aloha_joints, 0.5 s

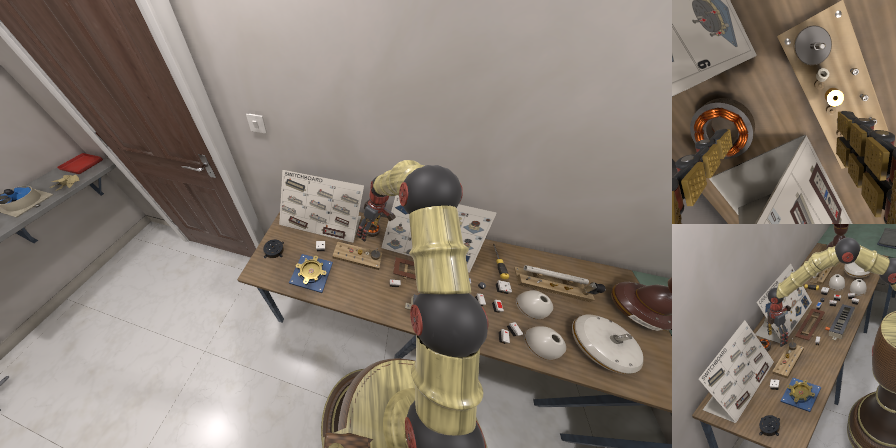R joints -6 43 10 80 5 44 -50, 726 86 125, 3 6 -100, -80 60 1, 102. Torso joints 271. Base. Camera 57 198 958, 64 4 -77, 7 -100 0
[-0.101, 0.757, 0.180, 1.400, 0.080, 0.767, -0.878, 0.77, 0.271, 0.000, 0.000, 0.000]

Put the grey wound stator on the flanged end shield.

[-0.054, 1.003, 0.105, 1.098, 0.066, 0.890, -0.908, 0.77, 0.271, 0.000, 0.000, 0.000]
